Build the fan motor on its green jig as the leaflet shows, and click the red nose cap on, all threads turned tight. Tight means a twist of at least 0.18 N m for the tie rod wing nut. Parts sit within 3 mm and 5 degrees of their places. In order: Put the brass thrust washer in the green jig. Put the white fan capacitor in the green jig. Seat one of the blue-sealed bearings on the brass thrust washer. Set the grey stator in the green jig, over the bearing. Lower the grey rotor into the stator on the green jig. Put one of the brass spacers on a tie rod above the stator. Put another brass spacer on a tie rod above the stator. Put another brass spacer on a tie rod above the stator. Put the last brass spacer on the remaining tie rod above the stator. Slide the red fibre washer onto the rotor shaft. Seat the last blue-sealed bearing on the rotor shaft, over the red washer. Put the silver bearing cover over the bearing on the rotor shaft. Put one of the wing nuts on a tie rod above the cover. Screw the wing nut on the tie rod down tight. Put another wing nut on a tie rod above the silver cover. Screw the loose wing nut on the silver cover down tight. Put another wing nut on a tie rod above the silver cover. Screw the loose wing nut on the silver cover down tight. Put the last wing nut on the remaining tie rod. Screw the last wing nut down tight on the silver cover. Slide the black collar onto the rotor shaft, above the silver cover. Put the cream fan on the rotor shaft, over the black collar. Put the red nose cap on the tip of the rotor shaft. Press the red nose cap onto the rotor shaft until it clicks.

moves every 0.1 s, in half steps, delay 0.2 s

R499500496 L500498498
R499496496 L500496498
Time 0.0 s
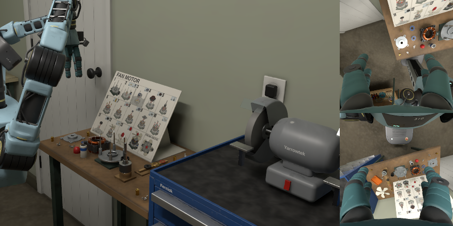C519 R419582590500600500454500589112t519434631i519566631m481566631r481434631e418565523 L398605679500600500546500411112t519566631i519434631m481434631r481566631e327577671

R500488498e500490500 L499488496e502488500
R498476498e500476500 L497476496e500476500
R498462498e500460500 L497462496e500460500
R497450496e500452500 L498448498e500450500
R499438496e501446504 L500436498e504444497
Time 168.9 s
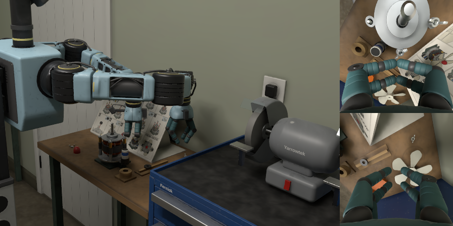C519 R515649607500600500595500531018t519483631i519517631m481517631r481483631e499581533 L470654612500600500504500600000t519508609i519493608m481493608r481507608e409581657

L468500547t500497498i500505497m500505497r500494497
L488502570t500498499
L512502571i500504497m500504497r500495497
L537502547t500502502i500499500m500500499r500500499
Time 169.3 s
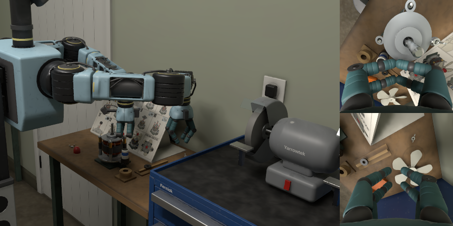C519 R514648607500600500595500530018t519483631i519517631m481517631r481483631e499581533 L463653613500600500504500600000t519505607i519493608m481494608r481506608e406580661

L546500514t500501501
L542500484
L527500460t500500499i500502499m500502499r500499499e529498460
L509502436i500500501m500501500e527498460
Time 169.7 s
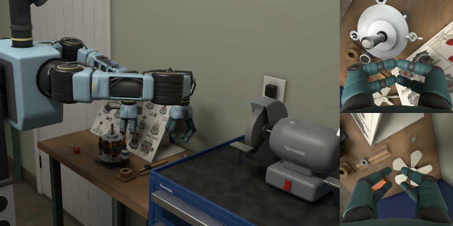C519 R514648607500600500595500531018t519483631i519517631m481517631r481483631e499581533 L468654621500600500504500600000t519507608i519493607m481493608r481507608e406582661

L495502436t500499500r500499500
L481502454t500499500
L479498479
Li500501500m500502499r500498499
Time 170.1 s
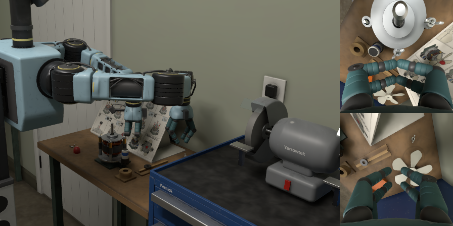C519 R515649607500600500595500531018t519483631i519517631m481517631r481483631e499581533 L470654613500600500504500600000t519507608i519493607m481493608r481507608e410581656

Lt500497498i500504498m500505497r500495497
Lt500496497i500505497m500505496r500495496
hold
Lt500498499i500502499m500502498r500498498
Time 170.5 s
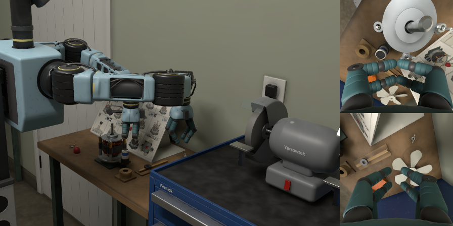C519 R514648607500600500595500531018t519483631i519517631m481517631r481483631e499581533 L469654612500600500504500600000t519508608i519494607m481494608r481506608e409581657

Lt500499500i500499501m500499500r500501500
L494492499t500503501i500496501m500496501r500504501
L494484499500498500500t500508500i500490501m500491501r500509501
L490482503502482502500t500511500i500488501m500488501r500512501
L490484512505464503500t500510500
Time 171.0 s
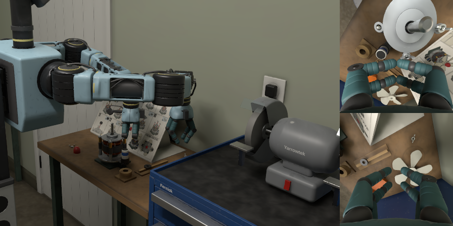C519 R515648607500600500595500531018t519483631i519517631m481517631r481483631e499581533 L469653611500600500504500600002t519510609i519491608m481491608r481509608e409581657

L489490520505442505500t500506501m500495501r500505501
L485494524505426505500i500498500
L486496526503416508500t500499500e497494505
L488498526503412510500i500501500m500501500
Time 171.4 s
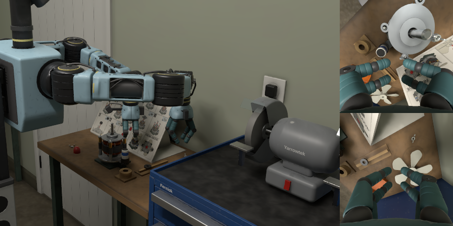C519 R514648607500600500595500531018t519483631i519517631m481517631r481483631e499581533 L468651613498600501483498598021t519519609i519482609m481482609r481518609e409580657

L488496526501414510500r500499500
L487498524501418510500t500499500
L487496522501430508500
L490498518499444506500t500499500i500501500m500501500r500499500
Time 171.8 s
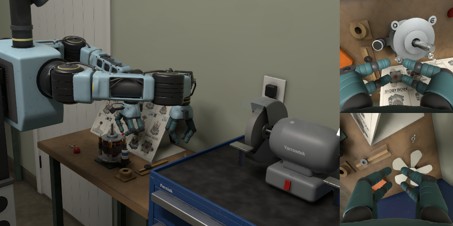C519 R514648607500600500595500531018t519483631i519517631m481517631r481483631e499581533 L466651617492600501439495579019t519518609i519482609m481482609r481518609e408579659

L493498511499466504500
L495498507500482502500
L496498503
hold
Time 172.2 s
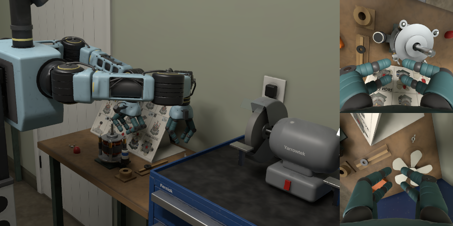C519 R514648607500600500595500531018t519483631i519517631m481517631r481483631e499581533 L465651620489599497418492557017t519517609i519483609m481483609r481517609e407580661

hold
hold
L496516501498498502500
L496530499497496505500e503516493
L496530499497494505500e503514493
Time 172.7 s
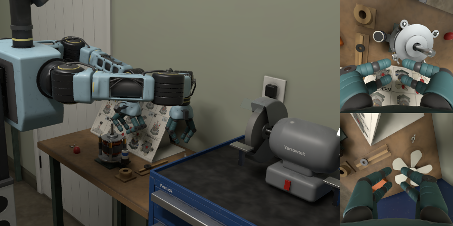C519 R514648607500600500595500531018t519483631i519517631m481517631r481483631e499581533 L465651620488599497417492556017t519517609i519483609m481483609r481517609e407580661

hold
hold
L496500501
hold
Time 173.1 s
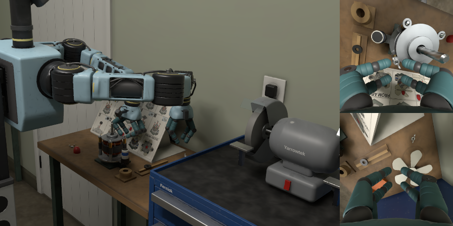C519 R514648607500600500595500531018t519483631i519517631m481517631r481483631e499581533 L464655620486599496416491554017t519517609i519483609m481483609r481517609e407582660

hold
Lt500495500i500505500m500505500r500495500
hold
Lt500495500i500505500m500505500r500495500
Lt500495500i500505500m500505500r500495500
Lt500495500i500505500m500505500r500495500
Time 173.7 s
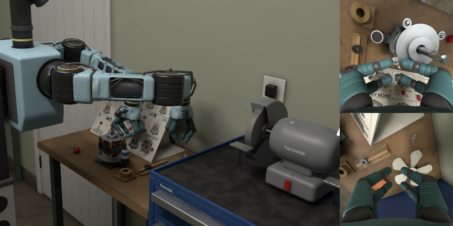C519 R514648607500600500595500531018t519483631i519517631m481517631r481483631e499581533 L464655620486599496416491554011t519514609i519486609m481486609r481514609e407582660

Lt500495500i500499500m500505500r500495500
Lt500501500i500499500m500505500r500495500
Lt500498498i500505497m500504497r500496497
L500500498501516494500
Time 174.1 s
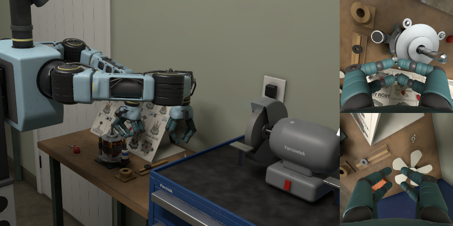C519 R514648607500600500595500531018t519483631i519517631m481517631r481483631e499581533 L464655620486599496416491554003t519509609i519489609m481492609r481509609e407582660

L505498495504546483500t500497499m500503497
L507496493503572475500t500497499
L507498491501588476500
L507498489499592482500e499494504
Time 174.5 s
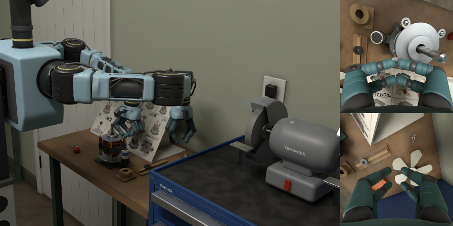C519 R514648607500600500595500531018t519483631i519517631m481517631r481483631e499581533 L465655620489599497421493560002t519509608i519490609m481494608r481506608e407581660

L506500487499594490500i500505497r500497498e503498495
L504500485499596496500e507498491
L502502484500596498500t500496497i500507496m500504497r500496497
L500502484500596498500
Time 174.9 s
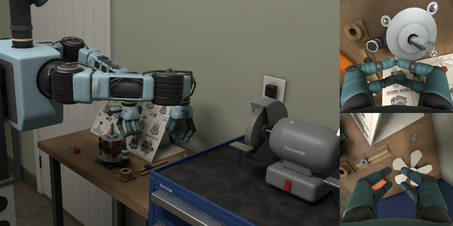C519 R514648607500600500595500531018t519483631i519517631m481517631r481483631e499581533 L466654618499600500458500591003t519509609i519490609m481494608r481507608e406580661

L498502484500596498500t500495497i500508495m500505497r500495497
L496502486500580498500
L497502490500552498500t500494497i500509494m500506496r500494496
hold
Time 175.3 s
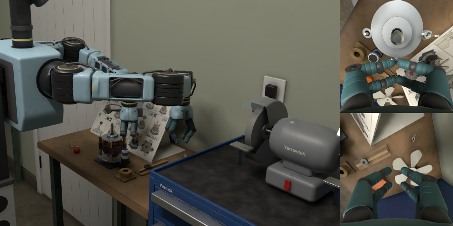C519 R514648607500600500595500531018t519483631i519517631m481517631r481483631e499581533 L467654616500600500510500599003t519509609i519490609m481494608r481506608e407581660

Lt500493496i500510493m500507495r500493495
Li500511492m500507494r500493494
hold
L497502496498506500500t500492495i500512491m500508493r500492493
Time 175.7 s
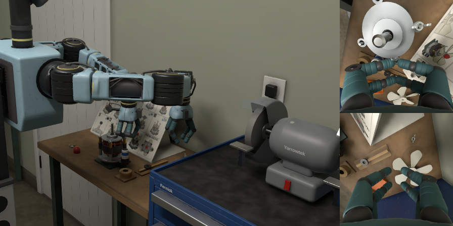C519 R514648607500600500595500531018t519483631i519517631m481517631r481483631e499581533 L467654615500600500532500595003t519509609i519490609m481495608r481506608e407581660

L495502493498534500500
L492502489498564500500i500513490m500509493r500491493e502498498
L490502485499590506500
L488502486497594510500t500491494i500514489m500510492r500490492
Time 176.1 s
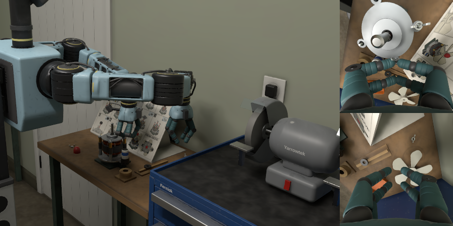C519 R514648607500600500595500531018t519483631i519517631m481517631r481483631e499581533 L467654615500600500536500593003t519509608i519490609m481495607r481505607e407581660

L488502488497572510500i500515488
L491502491497542507500t500490493i500516487m500511491r500489491
hold
Li500517485m500512490r500488490
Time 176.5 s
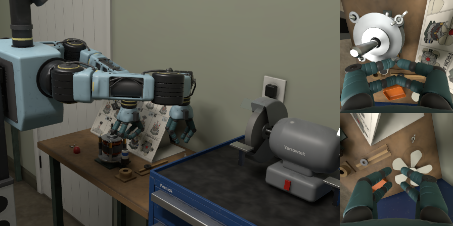C519 R514648607500600500595500531018t519483631i519517631m481517631r481483631e499580533 L465654613495600501574503568003t519509608i519490610m481495607r481505607e408581658

hold
Lt500489492i500518484m500512489r500487489
L495500497t500494497i500510493m500507495r500493495
Lt500500501i500499500m500499500r500501500
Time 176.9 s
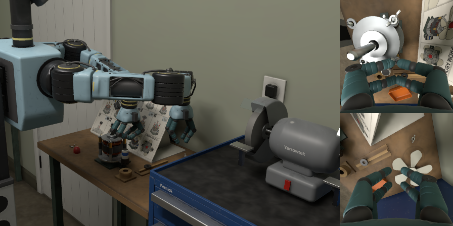C519 R514648607500600500595500531018t519483631i519517631m481517631r481483631e499580533 L465654613494600501578504562003t519509608i519490610m481495607r481505607e409582658

L495498497t500502500i500498500m500498500r500502500
Lt500504500i500495500m500496500r500504500
L497484496t500507499i500493499m500492500r500508500
L498460498t500507500m500492501r500508501
L494430501500498500500t500506500i500497499
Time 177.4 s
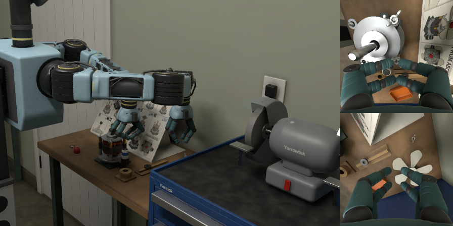C519 R514648607500600500595500531018t519483631i519517631m481517631r481483631e499580533 L465654613494600500579504562009t519512609i519487610m481492608r481508608e409582658

L483404508500496500500t500501501i500500499e488448516
L459404522500486500500i500501500
L423426543500472498500t500498500m500499500
L393454560500460498500i500501500
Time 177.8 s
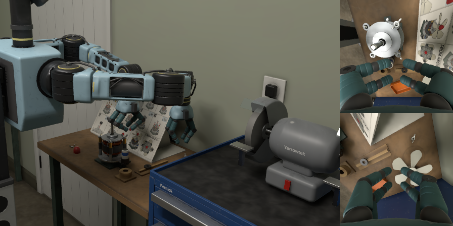C519 R514648607500600500595500530018t519483631i519517631m481517631r481483631e499581533 L464643613494600500578504563019t519518609i519483609m481485609r481515608e408577659

L375478570500452498500t500499500
L367492571500450500500e384484591
L365498572500448500500e376486580
L365500572502448500500
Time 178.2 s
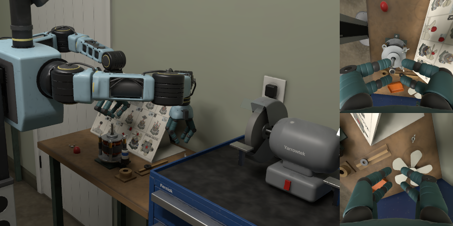C519 R514648607500600500595500531018t519483631i519517631m481517631r481483631e499581533 L448635622497600499563503578016t519516609i519484609m481484609r481515609e396571672

L365500572502448500500
L365502572502450500500
L365504574502450500500
L377522572502452500500
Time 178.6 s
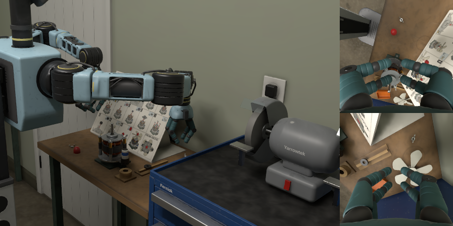C519 R514648607500600500595500531018t519483631i519517631m481517631r481483631e499581533 L427635634499600499538501593016t519516609i519484609m481484609r481515609e374569684

L401548571502454500500
L425582555500464502500e397538500
L446614532500476502500
L459632510
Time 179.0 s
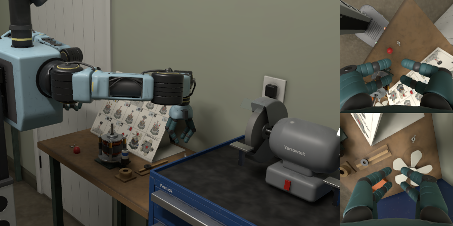C519 R514648607500600500595500531018t519483631i519517631m481517631r481483631e499581533 L408639646501600499512501599016t519516609i519484609m481484609r481515609e348573689

L471640496
L479630493
L487610494502500500500
L491578495
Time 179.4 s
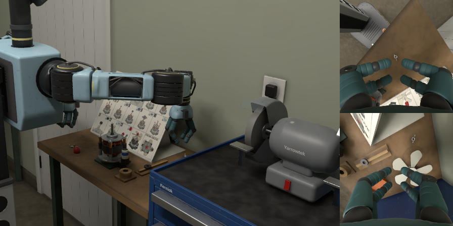C519 R514648607500600500595500531018t519483631i519517631m481517631r481483631e499580533 L402661649500600499505501600016t519516609i519484609m481484609r481515609e341581689

L495544497
hold
hold
hold
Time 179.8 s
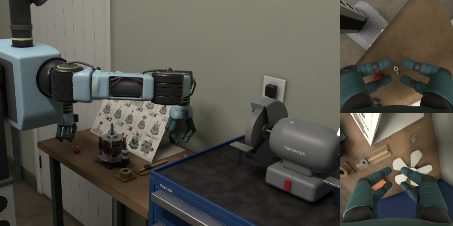C519 R514648607500600500595500531018t519483631i519517631m481517631r481483631e499580533 L401673648500600500505500600016t519516609i519484609m481484609r481515609e344587689

hold
hold
hold
L502500498
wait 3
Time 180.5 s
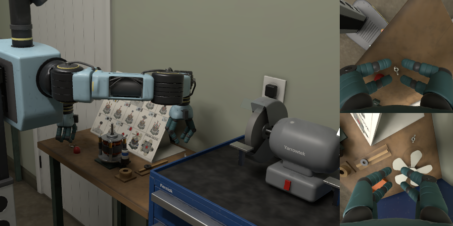C519 R514648607500600500595500531018t519483631i519517631m481517631r481483631e499580533 L401673648500600500505500600016t519516609i519484609m481484609r481515609e344587689

hold
L498514498e510502501
L496526499500498500500e512506500
L496534499
L498532498
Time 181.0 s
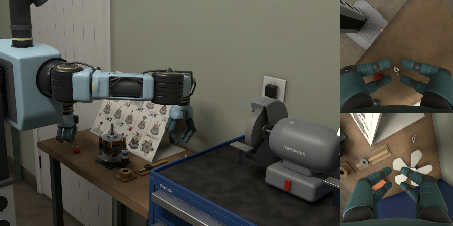C519 R514648607500600500595500531018t519483631i519517631m481517631r481483631e499581533 L401675648500600500505500600016t519516609i519484609m481484609r481515609e345587689

L498522498
hold
hold
hold
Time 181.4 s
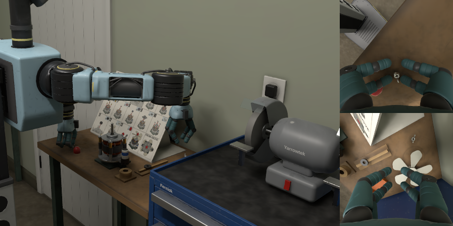C519 R514648607500600500595500531018t519483631i519517631m481517631r481483631e499581533 L401679648500600500504500600016t519516609i519484609m481484609r481515609e347589689

hold
R520502515519500505500 Lt500495500i500505500m500505501r500496501
R541510535538500511500
R551526561555500516500 Lt500495500i500505500m500505500r500495500
R546544584563500519500 Lt500495500i500505500m500505500r500495500
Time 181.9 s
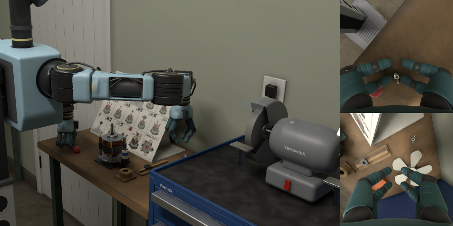C519 R515648608499600502595500531018t519483631i519517631m481517631r481483631e499581533 L401680648500600500504500600014t519515609i519484609m481485609r481515609e347589689

R524560602559500518500 Lt500495500i500505500m500505500r500495500
R505570604553500515500 Lt500495500i500505500m500505500r500495500
R494572584538500509500e488554546 Lt500496500i500505500m500501500r500499500
R491566554525502505500 Lt500500499i500501499m500502498r500498498
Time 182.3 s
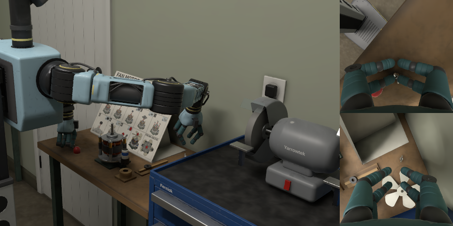C519 R522654621488594531595501531018t519483631i519517631m481517631r481483631e499588534 L401680648500600500504500600002t519508609i519491609m481491609r481509609e347589689

R494546527 L498500498t500500499i500501498m500503498
L498498498t500500498m500503498
L500496498t500499499i500502498m500504498r500497498
Li500501499m500503498
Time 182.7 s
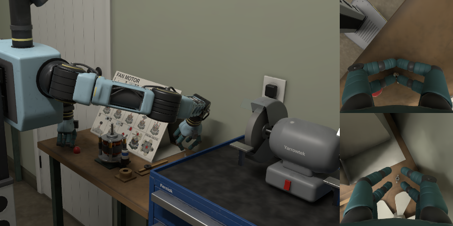C519 R521666632484587547595501531018t519483631i519517631m481517631r481483631e497596540 L401679648500600500504500600000t519507609i519493609m481492609r481509609e347589689

L500494500
L500490498
L505470493500506500500
L514446486500512500500
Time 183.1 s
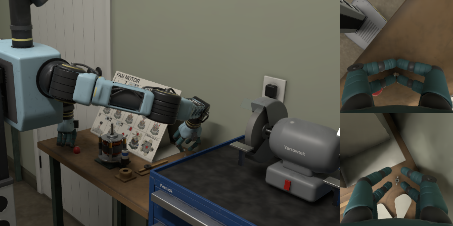C519 R521666633485587547595500531018t519483631i519517631m481517631r481483631e497597540 L401679648500600500504500600000t519507608i519493608m481492609r481509609e347589689

L533418473500526500500
L549402461500538500500
L564394451500548500500
R500500498e498502502 L573396443500554500500e594448493
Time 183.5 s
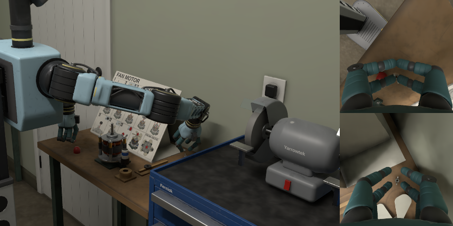C519 R521666633485587547595500531018t519483631i519517631m481517631r481483631e497597540 L403672646500600500510500600000t519507608i519493608m481492609r481509609e348586689

Re498502502 L584408434500562500500
L593426426500570500500
L598450420500576500500
L600472419498578500500
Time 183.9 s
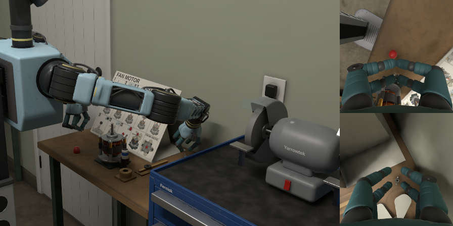C519 R521666633485587547595500531018t519483631i519517631m481517631r481483631e497597540 L415655638500600500538500593000t519507608i519493608m481492609r481509609e362579689

L589492429498568500500
L571502444498554498500
L543504464500534498500
hold
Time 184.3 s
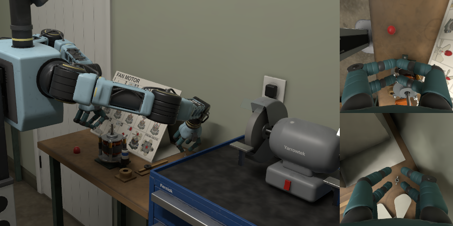C519 R521666633485587547595500531018t519483631i519517631m481517631r481483631e497597540 L431649626499600500573501569000t519507608i519493608m481492609r481509609e383576681

hold
hold
hold
hold
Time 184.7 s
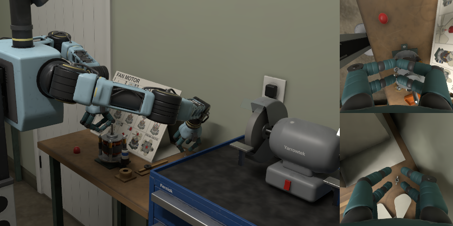C519 R521666633485587547595500531018t519483631i519517631m481517631r481483631e497597540 L437650621499600501582501557000t519507608i519493608m481492609r481509609e389577678

hold
hold
L496500503
hold
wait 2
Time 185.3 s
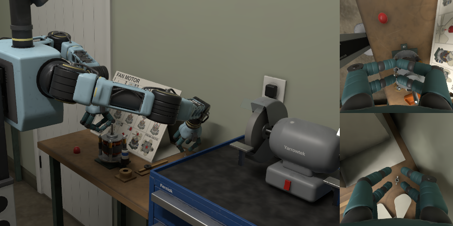C519 R521666633485587547595500531018t519483631i519517631m481517631r481483631e497597540 L437650621499600500582500557000t519507608i519493608m481492609r481509609e389577678

hold
L498508498498502500500
L496514499498504498500
L496518499
L496516501
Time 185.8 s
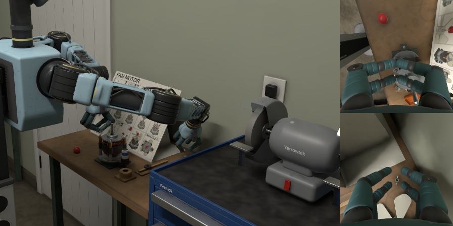C519 R521666633485587547595500531018t519483631i519517631m481517631r481483631e497597540 L437650621499600500582500557000t519507608i519493608m481492609r481509609e389577678

hold
Lm500502498r500497498
hold
hold
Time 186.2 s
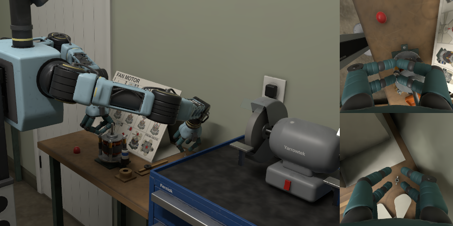C519 R521666633485587547595500531018t519483631i519517631m481517631r481483631e497597540 L437653621500600499583500556000t519507608i519493608m481492609r481509609e389579678

Lt500501500i500500499r500498499
L496500499t500503500i500498500m500499499r500501499
L496496499t500506501i500495501m500496500r500504500
L496494499500498500500t500506500i500494501m500495500r500504500
L498486498500486500500r500504501
L495484497500470500500t500502500e502488498
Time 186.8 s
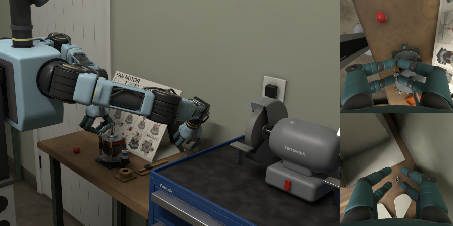C519 R521666633485587547595500531018t519483631i519517631m481517631r481483631e497597540 L436653621500600499583500556004t519511609i519490609m481490608r481511609e389579678

L495486493500450500500r500501500
L492490489500434500500
L490494487500422500500
L490496487500418500500
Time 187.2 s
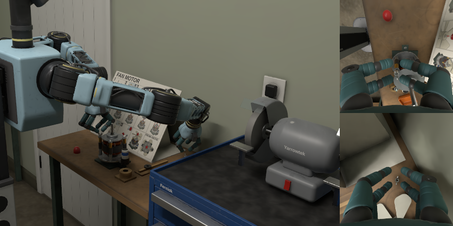C519 R521666633485587547595500531018t519483631i519517631m481517631r481483631e497597540 L436650620500600499571500570011t519514609i519487609m481487609r481514609e389578678

L490496489500418500500
L492496489500422500500
L493496491500432500500e504498497
L493498493500448500500
